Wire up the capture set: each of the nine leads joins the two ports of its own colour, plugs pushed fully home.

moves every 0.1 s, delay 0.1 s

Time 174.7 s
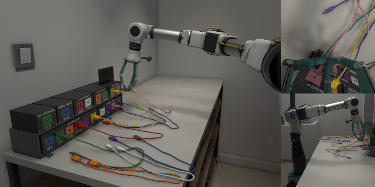C515 R483568531482598508462500408001t500488699i503501699m495502700e582509502

R495498501
R496498501
R496498500
R496498500
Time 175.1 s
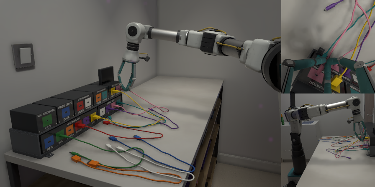C515 R481568532482598508462500408001t500488699i503500699m495502700e579509502

R496498500
Rt500511496i486493494m516492493
R497498500t500513495i483492492m519490491
Rt500509497i486494494m514492494
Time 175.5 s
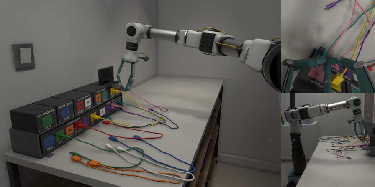C515 R480567532482598508462500408000t500488699i504501700m497502700e578509501

Rt500506498i489496496m510494496
hold
hold
hold
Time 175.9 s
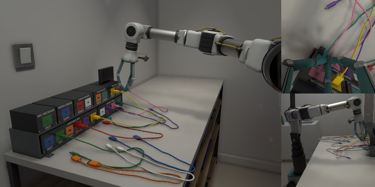C515 R480568533482598508462500408000t500489699i506501700m497502700e578509501

R499497499
hold
R498497500500500500500
R497497500500500499500
R496497500
R497498499500500498500t500505499i487496495m511495495
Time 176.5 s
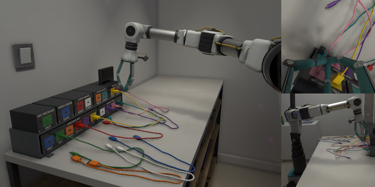C515 R479567533483598507462500408000t500491698i505500700m497501700e576508501

R499498499t500506498i486495494m513494494
Rt500507498i484494493m514493494
Rt500508497i483493492m515492493
Rt500509497i481493492m517492492
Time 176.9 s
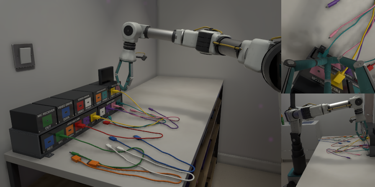C515 R478567533484598507462501408000t500492698i505499700m497501700e574508500

Rt500510496i480492491m518491491
R502496498t500504499i487496495m511495495
R506490497t500500501i493499497m506497497
R513485495501500501500t500499500m505497497
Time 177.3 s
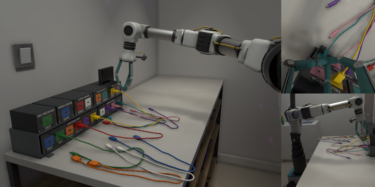C515 R479566533484598507462501408000t500491698i505499700m497501700e575508500

R527485491503501503500t500501499
R536493490506502505500
R535513493509502508500t500502500
R525533496510502510500t500497501i499502500m499501500
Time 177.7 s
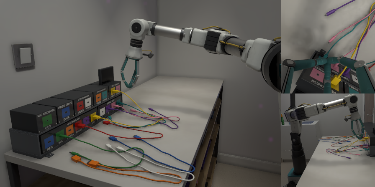C515 R487563531480597512460504408000t500490698i505499700m496501699e585508503

R514546498509502509500t500502501m500501500
R506546498507502508500
R502538498505501505500
R500529498t500504501m502499500
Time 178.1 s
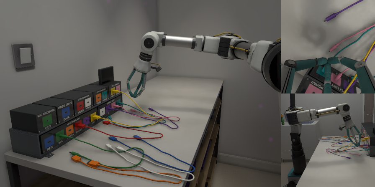C515 R491579532470592524457509410001t500491699i506502700m495502700e601515505

R500516498501500501500t500505500i498500499
Rt500505500
Rt500505498i494497498m506497498
R501499499t500505498i492495497m507495497
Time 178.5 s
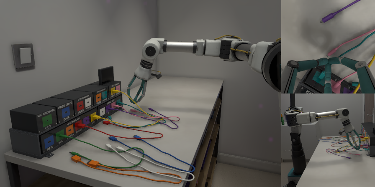C515 R491584532469592524457510410000t500494700i505503700m495503700e602516505

Rm507495497
Rt500505498
hold
R501499497499500499500
R504502495496500495500
R506505493493500492500
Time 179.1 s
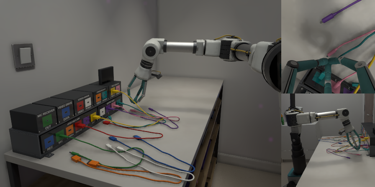C515 R491584532471593523457509410000t500494700i505502700m495502700e601516505

R507507492491501489500
R506508493491501488500
R503511495491501488500e470500498
R500514496491500489500e469500497
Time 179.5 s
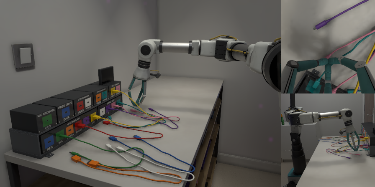C515 R494588529484598513458505410000t500494700i505502700m495502700e594516505

R498512497494500493500t500504498
R498507496497500496500i494496497
R499503496t500499499i499499498m501499498
Rt500492500i507504499m493504499
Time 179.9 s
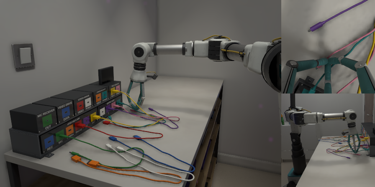C515 R494592528491599508458503409000t500493699i505502700m495502700e588516504

Rt500488500i511507500m489507499
hold
Rm492506501
Rm494504501
